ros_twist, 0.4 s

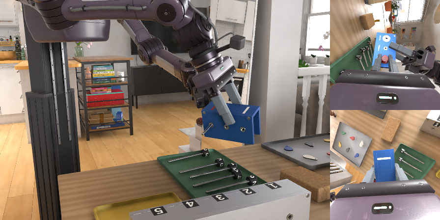R 736 -216 144, 41 20 -89, -9 -96 -26, 53. L 691 -163 132, 62 -76 -20, -1 -25 97, 19. Camera 935 -895 303, -48 85 -21, 88 48 -2

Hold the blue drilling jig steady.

right_twist: {linear: {x: 0.000, y: 0.000, z: 0.000}, angular: {x: 0.00, y: 0.00, z: 0.00}}
right_gripper: {position: 0.043}
left_twist: {linear: {x: 0.000, y: 0.000, z: 0.000}, angular: {x: 0.01, y: 0.00, z: 0.00}}
left_gripper: {position: 0.034}
